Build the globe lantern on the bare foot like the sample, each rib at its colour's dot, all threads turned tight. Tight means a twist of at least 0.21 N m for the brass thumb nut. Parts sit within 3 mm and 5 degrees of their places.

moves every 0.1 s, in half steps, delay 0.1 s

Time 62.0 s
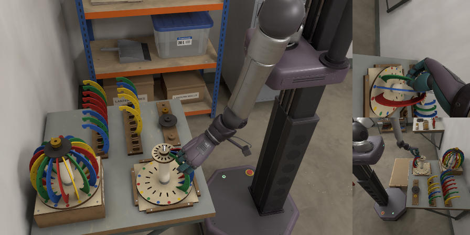C541 R512710422453585524446494416000t515540624i525555625m506555625r490538559l479540555e562580424

R502492502t500497500i500503500m500503500
R510466498t500496500i500505500m500505500
R514436498t500490500i500509500m500509500r500500502l500500502
R500410524498496500500t500492500i499505500m500505500r500501505l500500503
R479406559500492500500t500495500
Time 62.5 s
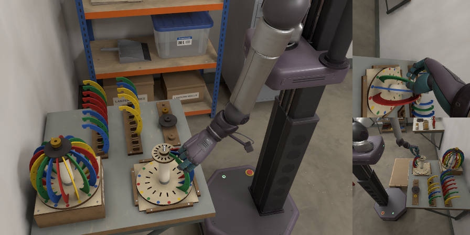C541 R514703421453585524446494416015t515533625i525562625m506563625r490538561l479540556e564575426

R450432600500486500500r500501502l500500502
R436466624500480500500r500501501l500500502
R428494639500472500500r500501501
R427506643498466498500l500499501
R427510645498458498500r500501501
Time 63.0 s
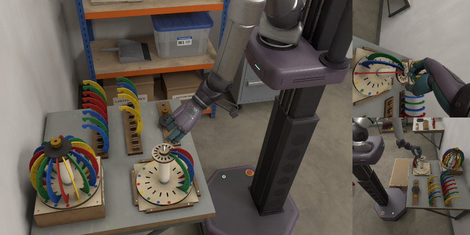C541 R502693443450585517458494409018t515530625i524563625m506563625r490540565l479540559e549563440

R427510645498452498500t500501500e371538602
R429510645500446498500e387544602
R429510645501442496500e399552604
R427512645501442496500e409558603
R426516640501444496500e420568599
